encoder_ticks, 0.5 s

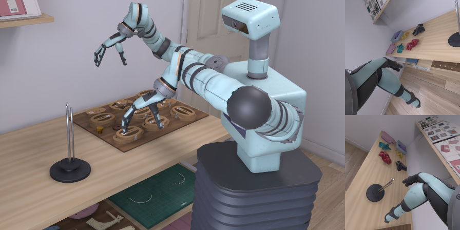R joints 66 76 -15 113 124 -129 91, 465 -303 1204, 0 0 -100, 100 0 0, 81, tips 13 -10 103, 18 89 104, 3 90 105. L joints 116 69 -79 127 112 -99 116, 431 119 1155, 0 0 -100, -100 0 0, 81, tips 13 10 103, 18 -89 104, 3 -90 105. Torso joints 259. Base. Camera 645 1101 1668, -26 -87 -42, -96 26 6
2801,2916,1876,3339,3454,585,3080,81,13,-10,103,18,89,104,3,90,105,3369,2829,1151,3490,3327,926,3365,81,13,10,103,18,-89,104,3,-90,105,259,0,0,2048

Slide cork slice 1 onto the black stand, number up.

2426,2962,2165,3414,3369,668,3036,66,13,0,104,18,78,106,3,79,105,3368,2830,1151,3490,3326,926,3364,81,13,10,103,18,-89,104,3,-90,105,259,0,0,2048
